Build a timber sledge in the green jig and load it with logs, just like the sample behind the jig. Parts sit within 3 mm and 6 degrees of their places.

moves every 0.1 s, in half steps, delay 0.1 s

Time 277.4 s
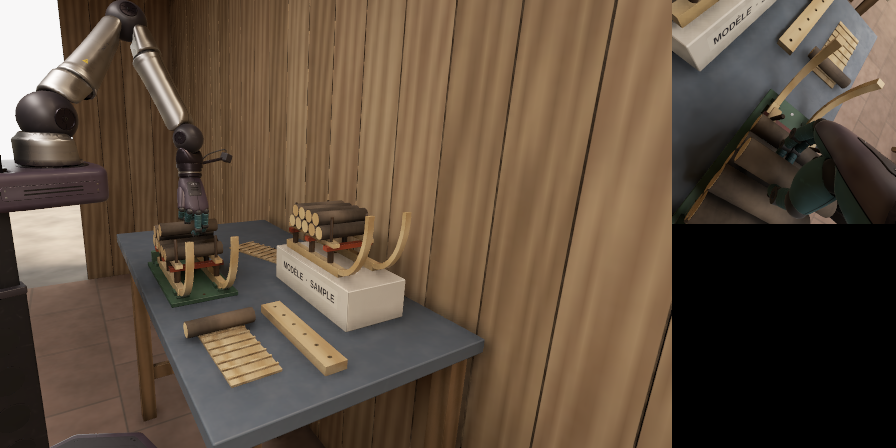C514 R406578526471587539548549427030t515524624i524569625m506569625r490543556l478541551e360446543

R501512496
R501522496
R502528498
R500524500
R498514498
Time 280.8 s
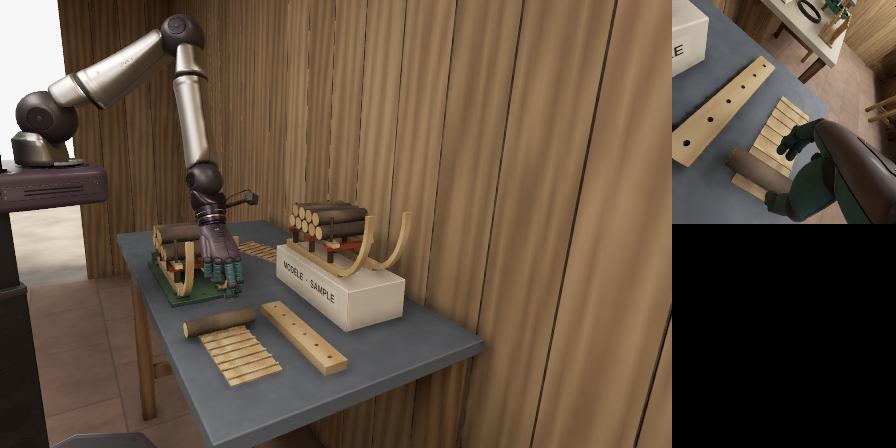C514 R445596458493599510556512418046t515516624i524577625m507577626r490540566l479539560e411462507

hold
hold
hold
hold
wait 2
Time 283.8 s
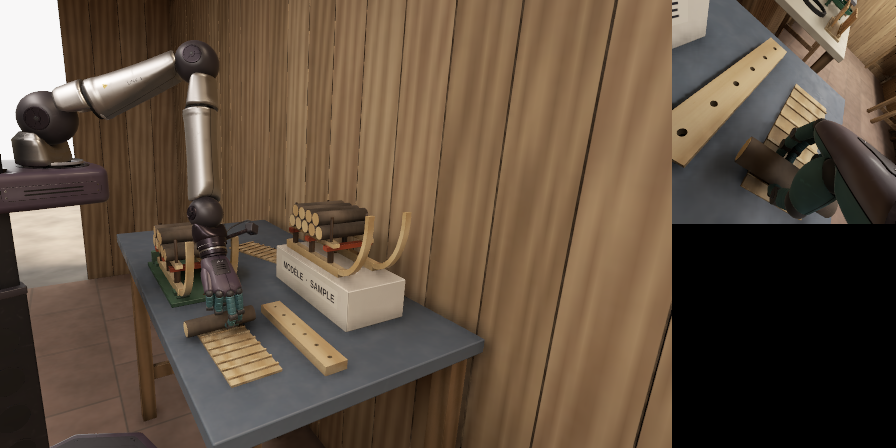C514 R446609458494599509556510418030t515524624i524570625m506570625r490540562l479539556e418473503

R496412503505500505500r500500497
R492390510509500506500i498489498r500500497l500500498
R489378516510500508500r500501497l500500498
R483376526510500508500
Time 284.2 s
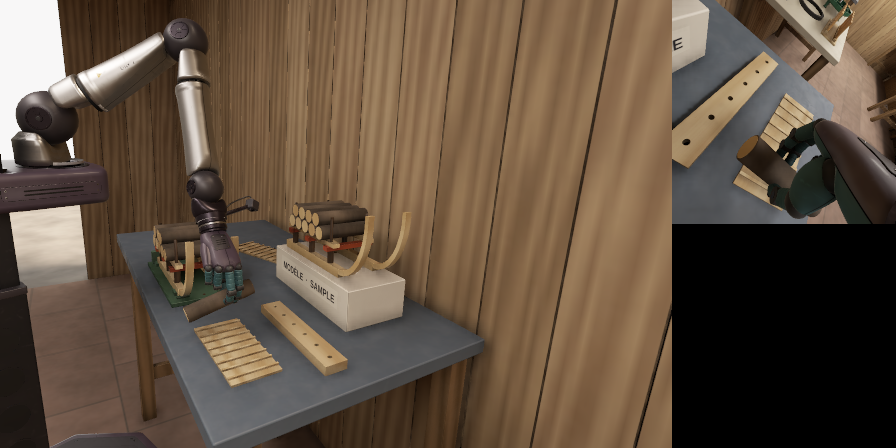C514 R445592460491599513555516418028t515525624i523569625m506567625r490540558l479539553e408458507

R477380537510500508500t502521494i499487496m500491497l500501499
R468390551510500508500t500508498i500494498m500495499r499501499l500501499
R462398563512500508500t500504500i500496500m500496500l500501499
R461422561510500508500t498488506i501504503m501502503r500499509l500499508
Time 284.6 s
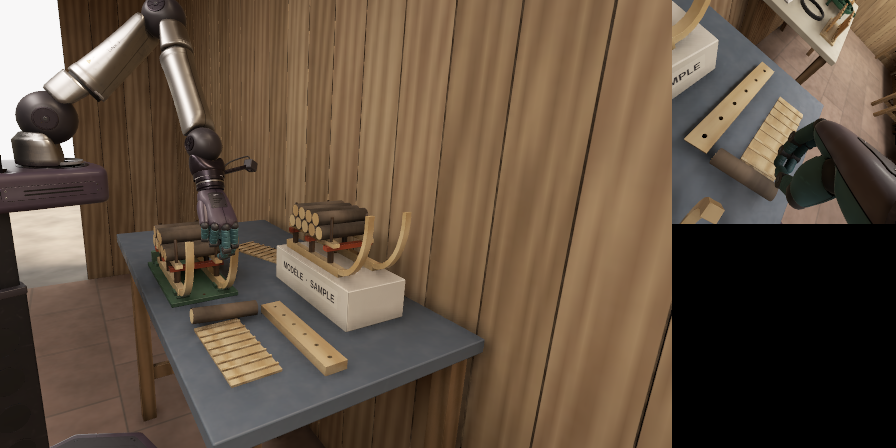C514 R440571468487597519555523419000t517546619i523557623m506556622r490541557l479541552e391446519

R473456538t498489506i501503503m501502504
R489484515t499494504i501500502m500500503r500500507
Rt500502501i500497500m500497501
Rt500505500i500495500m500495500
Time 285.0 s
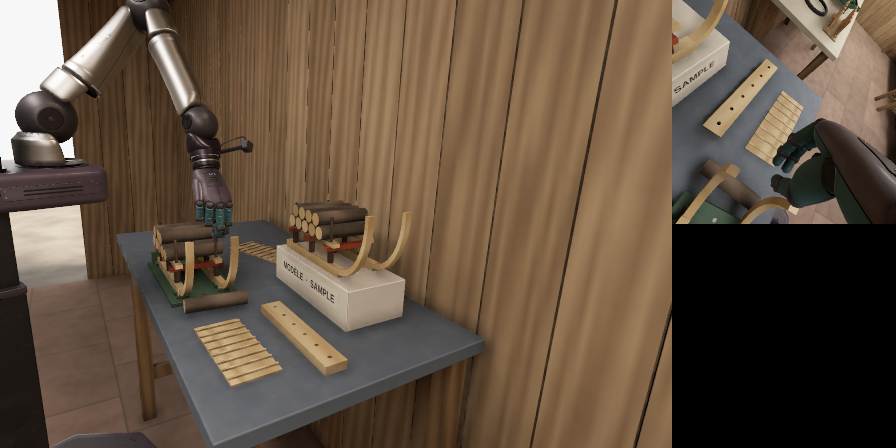C514 R437566474485596521554526420005t515537624i524558625m506557626r490540566l479539560e384443523

Rt500505500i500495500m500495500
Rt500504500i500495500m500495500
R498504500t500490500i500508500m500510500
R496516509502504500500t500477500i500518500m500520499
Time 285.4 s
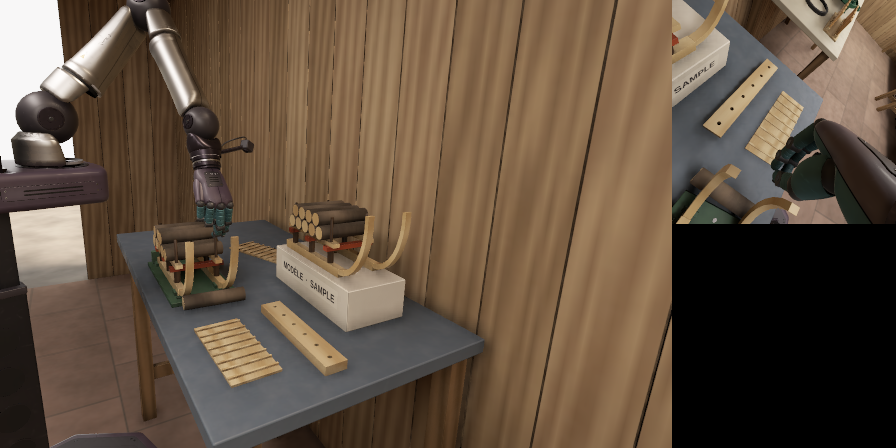C514 R437566474484596521554527420000t515540624i524555626m506554626r490540566l478539560e384443523

R496536519502510500500t500478500i500521500
R492562530504512501500i500514500m500514500
R491582535504512501500
R488586533
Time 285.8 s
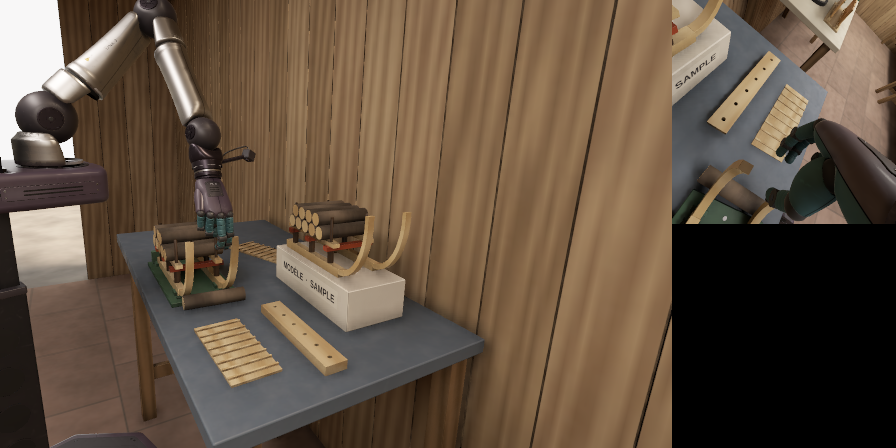C514 R436576479485596524549529417042t515518624i524575626m506576625r490540566l478539560e389448525

R487580527502506500500m500501500
R488568521
R489558515
R491552514
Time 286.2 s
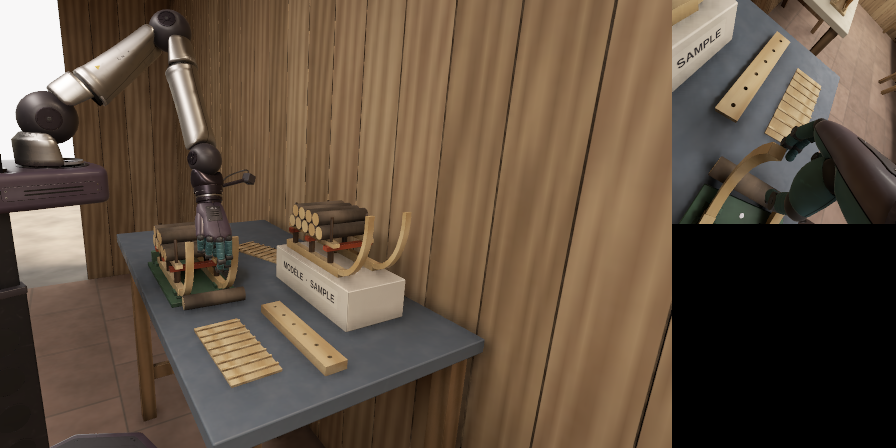C514 R434589483486596525546529416044t515517624i524576626m506577625r490540566l478539560e397455525

R492550512
R492546512
R492538510
R495522505
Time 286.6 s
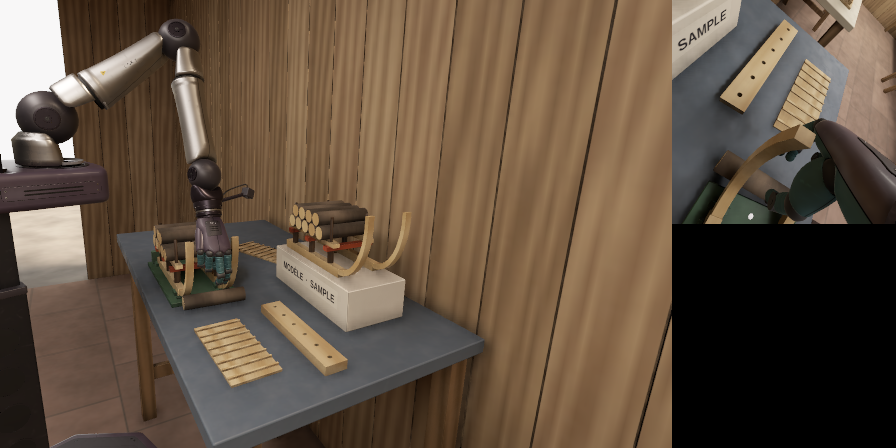C514 R433597485486596525547529416044t515517624i524576626m506577625r490540566l478539560e402460524

R496510501
hold
hold
hold
R498512502t500501500i500499500m500498500
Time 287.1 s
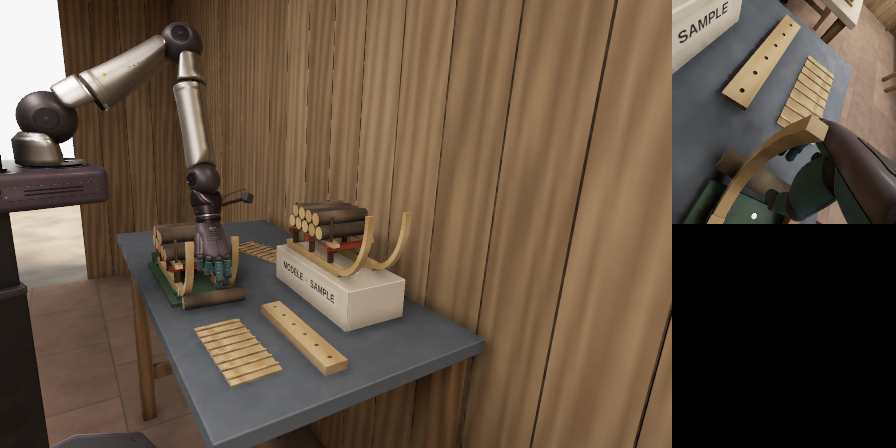C514 R433599486486596526547529416044t515517624i524576626m506577625r490540566l478539560e403461524

R495526507
R494540509t500501500
R492546512498500498500
R492548512
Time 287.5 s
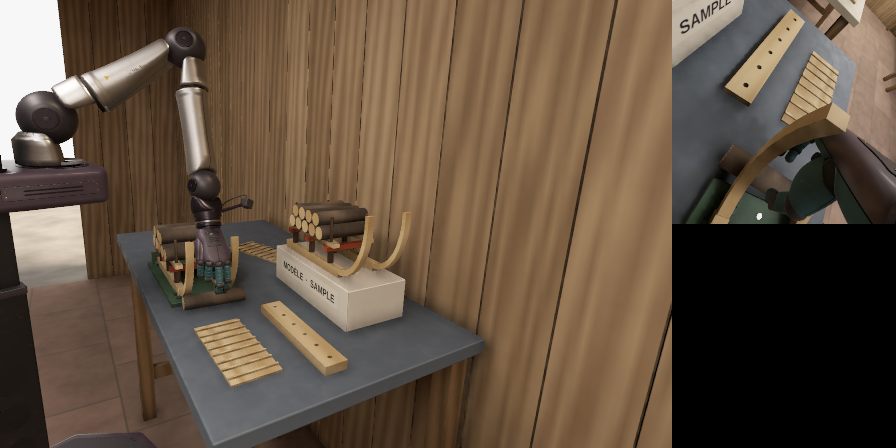C514 R432605487486596525547529416041t515518624i524575626m506575625r490540566l478539560e406466523

R492546512
R494538509
R493530507
R495518505
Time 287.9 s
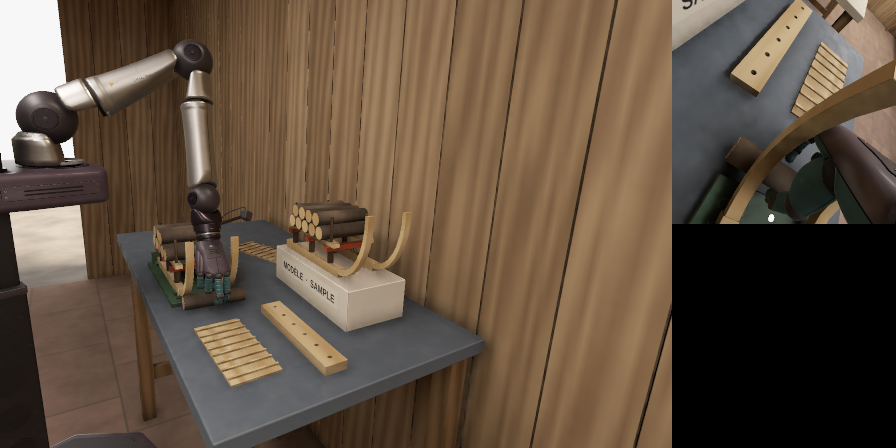C514 R431612489486596524547528416041t515518624i524575626m506575625r490540566l478539560e409472524

R498508502
hold
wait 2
Rt500505500i500494500m500495500
hold
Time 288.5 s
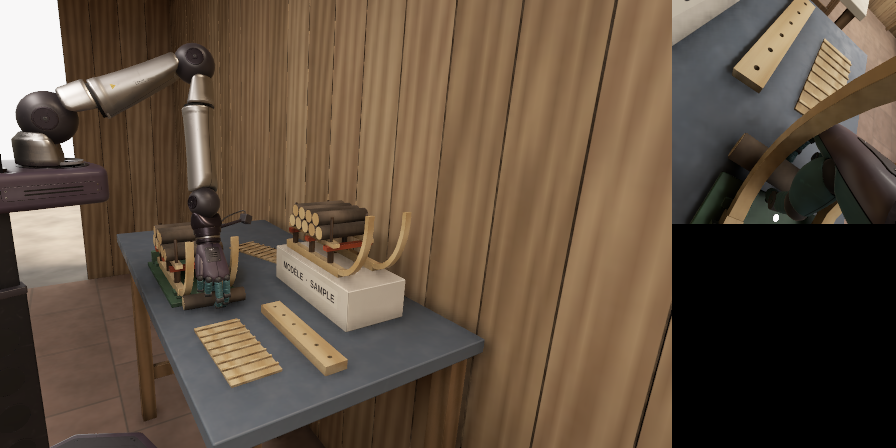C514 R431613490486596524547528416041t515519624i524575626m506574625r490540566l478539560e410473524

Rt500505500i500494500m500495500
Rt500499500i500498500m500498500
Rt500508499i499495499m500497499r500500499l500500499
Rt501517496i499492498m500493498r500500497l501500497
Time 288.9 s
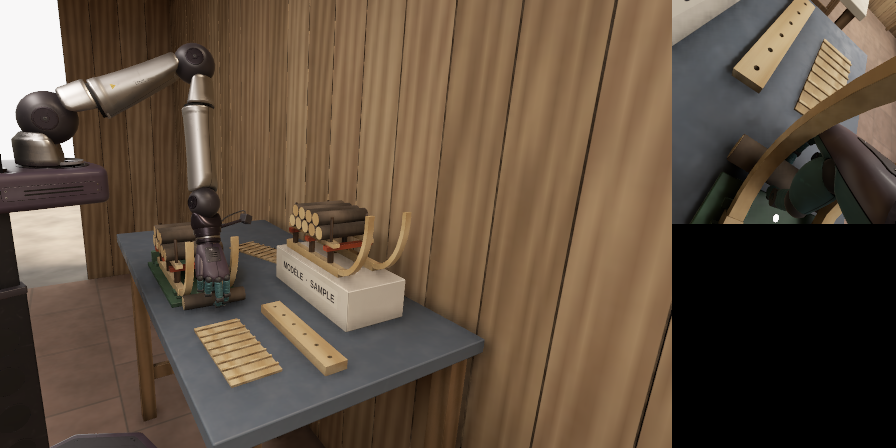C514 R431613490486596524547528416034t515521625i524570626m506570625r490540566l478539560e410473524

Rt502524493i499489497m499490496
Ri499489497r500500497l501500497
R499498496t502523493i498487496m499488496r500500497
R502496489504498501500l500500498
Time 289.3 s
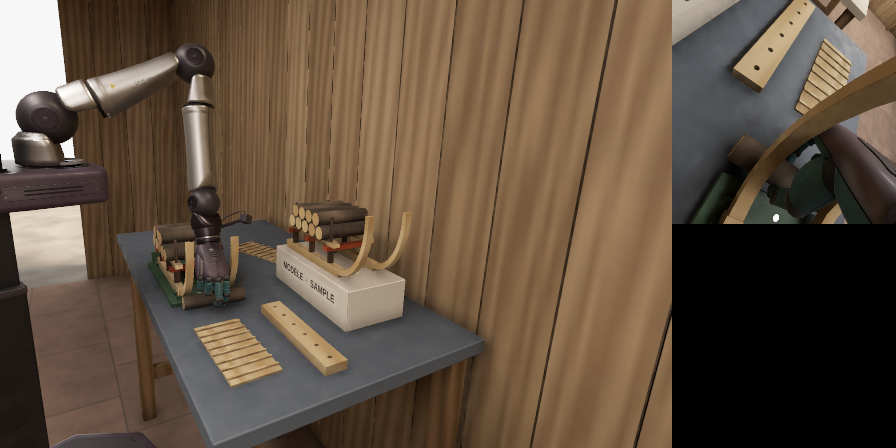C514 R431614490486596524547528416030t515524624i524569626m506569625r490540562l479539556e410473523

R507492482507494503500r500500497l500500498
R509490476509492502500
R512486471511492502500r500501497l500501498
R512486469511492504500
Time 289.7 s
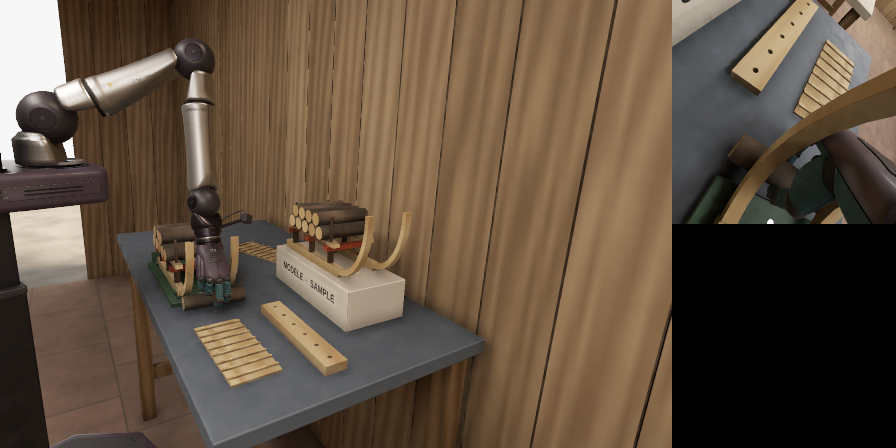C514 R432612487484595528549532419030t515524624i523568625m506569625r490540559l479540554e413469512

R516484466509492504500r500501498l500501498
R516484466507494505500
R519482463505496503500
R522476459505500503500r500501499l500501499
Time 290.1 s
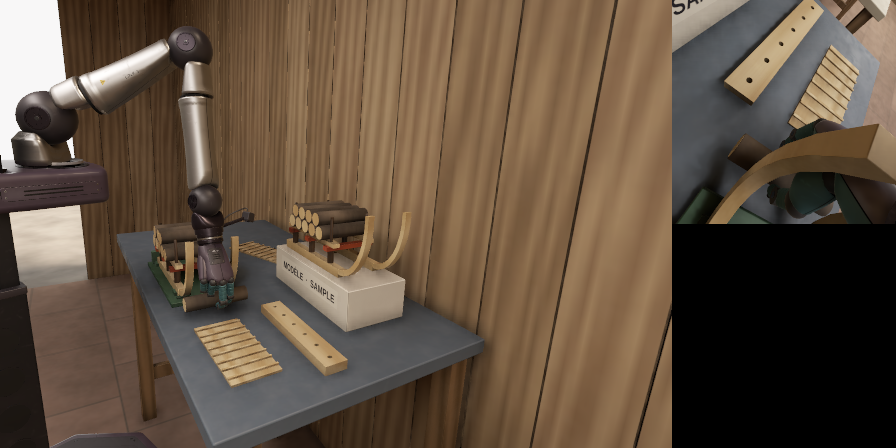C514 R435610481480593532551537423030t515524624i523568625m506569625r490541557l478541552e415466501

R527462454503502504500
R529444449501502504500
R526422456501502504500i499488497r499501499
R518406468
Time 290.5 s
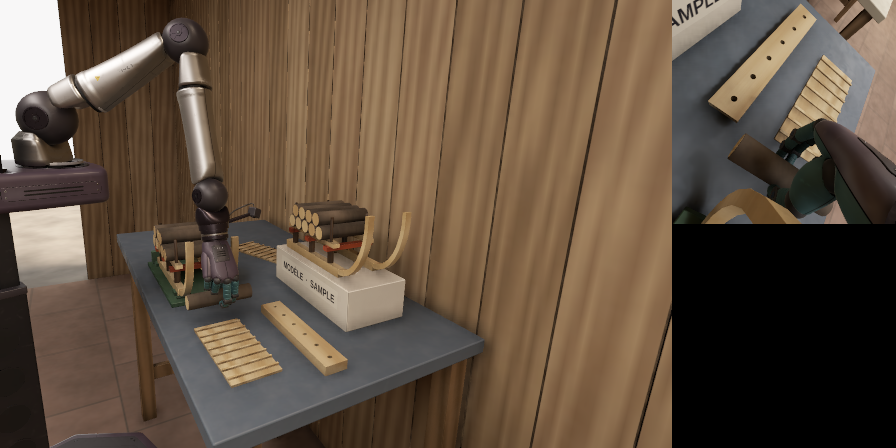C514 R440603473479592533550540423030t515524624i523568625m506569625r490542556l478542551e412461499

R508396480502500502500
R502392487504500501500
R499392494505500503500
R494392501
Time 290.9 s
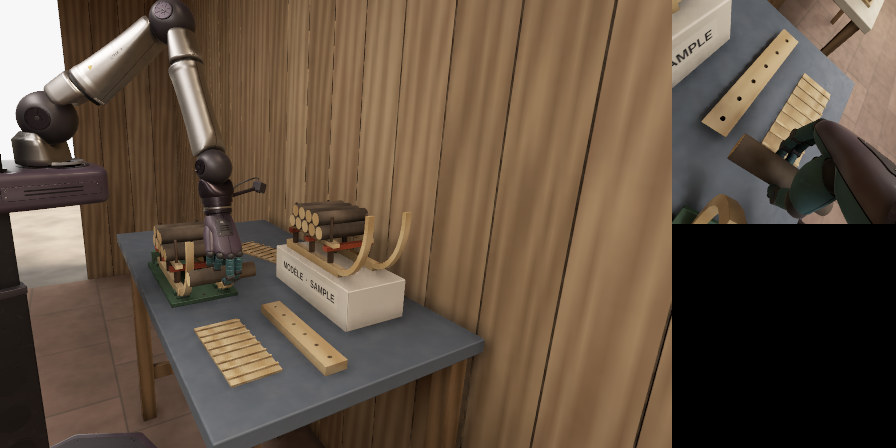C514 R442584469478591535549541424030t515524624i523569625m506569625r490542556l478542551e402449502

R484396513503500504500
R475400526502500502500
R464416542504500501500
R453438559
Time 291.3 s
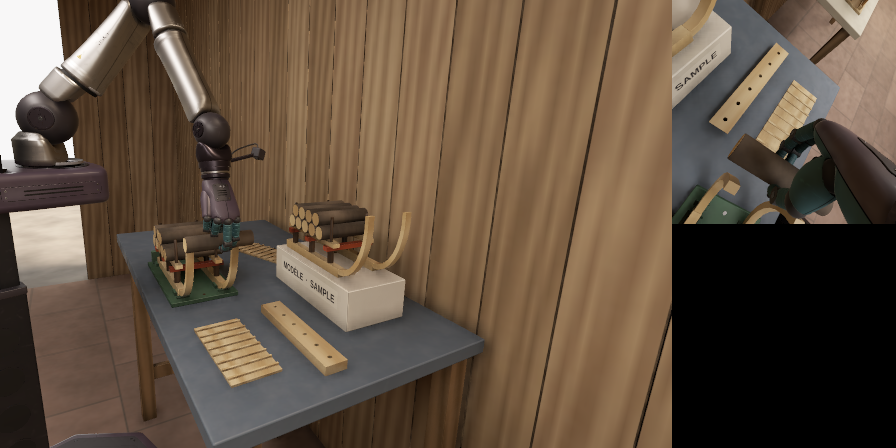C514 R439566472477590536549543424030t515524624i523569625m506569625r490542556l478542551e387439508

R445464572505498503500
R441484583e435482544
R440500586505500503500e444490546
R438512588505500503500e450496547
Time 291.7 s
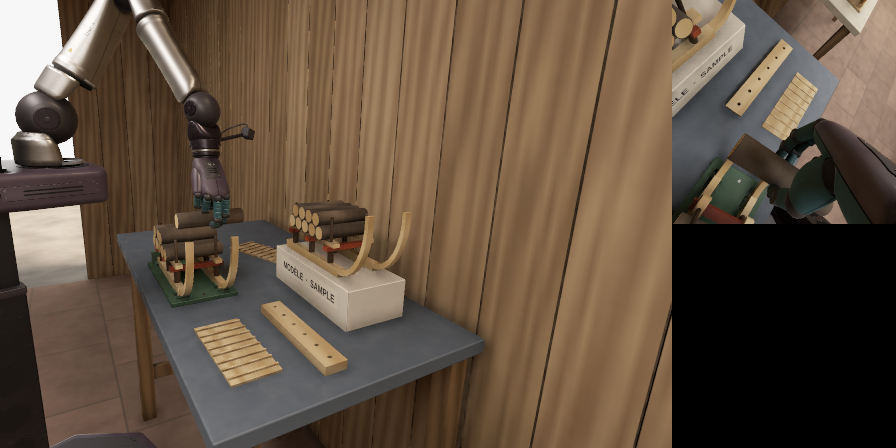C514 R430560486476589538549545425030t515524624i523569625m506569625r490542556l478542551e375434515

R440518586e455502550
R440522586503500504500e457504550
R442526585
R441534583
